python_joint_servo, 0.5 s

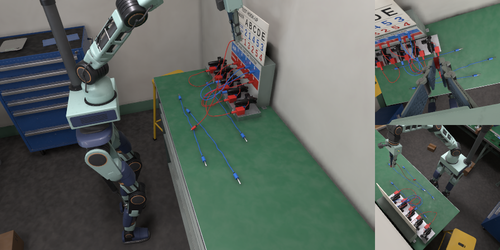R joints 40 41 61 49 -37 91 3, 639 -135 1311, 24 0 -97, 1 -100 0, 11. Torso joints 428. Base. Camera 203 -1167 1772, 15 75 -64, 97 -24 -6
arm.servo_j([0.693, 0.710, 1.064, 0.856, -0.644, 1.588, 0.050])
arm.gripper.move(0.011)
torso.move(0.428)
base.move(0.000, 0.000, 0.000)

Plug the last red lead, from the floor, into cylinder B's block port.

arm.servo_j([0.788, 0.794, 1.390, 0.940, -0.876, 1.644, 0.179])
arm.gripper.move(0.000)
